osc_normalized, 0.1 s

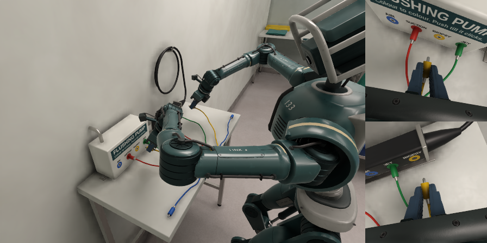R 572 -222 946, 49 -5 -87, -11 -99 0, 13. L 571 171 947, 48 6 -87, 11 -99 0, 13. Base. Camera 136 697 1508, 40 -74 -55, -88 -47 -1

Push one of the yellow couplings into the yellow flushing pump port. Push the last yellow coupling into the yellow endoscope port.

[0.028, 0.009, -0.064, 0.001, -0.005, 0.051, 1.00, 0.032, -0.016, -0.067, 0.001, 0.000, -0.049, 1.00, 0.000, 0.000, 0.000]
